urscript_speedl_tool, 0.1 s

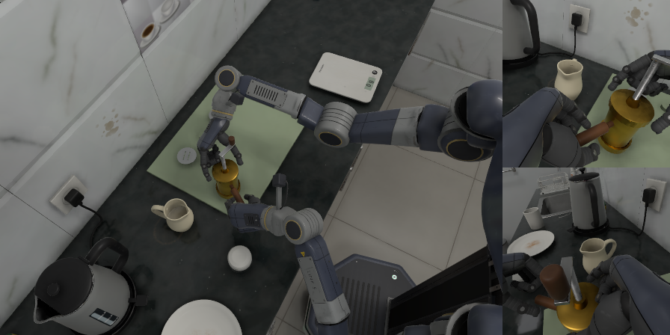R -100 862 479, 34 72 -61, -87 0 -49, 55, tips 15 -1 124, 15 94 125, 7 44 74, -10 40 66, -22 39 59. L -56 891 402, -16 71 69, 97 0 23, 12, tips 15 -28 124, 15 -66 125, 6 -44 75, -10 -40 66, -21 -39 60. Base. Camera 1881, -3 87 49, 100 3 0

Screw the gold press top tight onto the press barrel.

speedl(in_tool([0.000, 0.000, 0.000, 0.00, 0.00, 0.00]), a=5) # right
rq_move(131) # right
set_thumb([0.000, 0.082, 0.000]) # right
set_index([-0.007, -0.067, 0.000]) # right
set_middle([0.000, 0.000, 0.000]) # right
set_ring([0.000, 0.000, 0.000]) # right
set_little([0.000, 0.000, 0.000]) # right
speedl(in_tool([0.000, 0.000, 0.000, 0.00, 0.00, 0.00]), a=5) # left
rq_move(225) # left
set_thumb([0.000, 0.000, 0.000]) # left
set_index([0.000, 0.000, 0.000]) # left
set_middle([0.000, 0.000, 0.000]) # left
set_ring([0.000, 0.000, 0.000]) # left
set_little([0.000, 0.000, 0.000]) # left
set_base([0.000, 0.000, 0.00])
